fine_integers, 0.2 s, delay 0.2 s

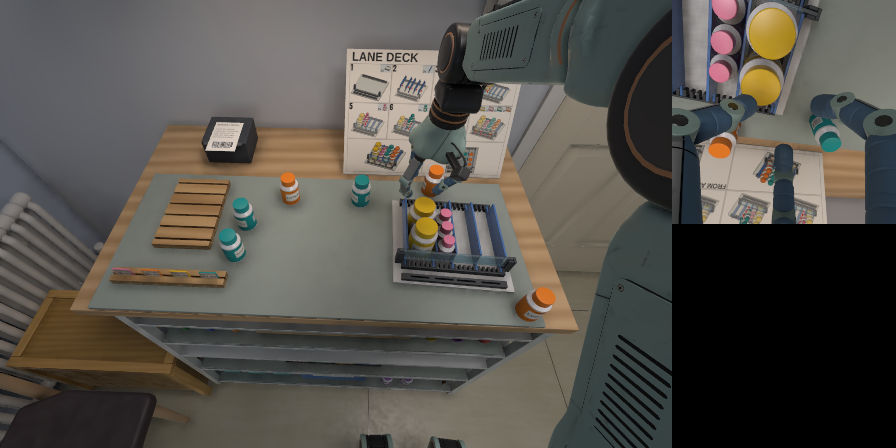R 498 71 1034, -1 7 -100, 29 96 7, 50, tips 0 -33 146, 29 17 146, -29 16 146. Base. Head 3 54. Camera 46 214 1512, 59 3 -81, 5 -100 0
49782,7132,103448,-4524,-30869,-1123,5043,0,-3342,14637,2863,1657,14634,-2884,1633,14644,0,0,0,507,9444

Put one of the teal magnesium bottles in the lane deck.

49762,17118,103580,-5676,-30722,-851,5065,0,-3286,14631,2846,1634,14628,-2864,1612,14639,-4,18,0,503,9442
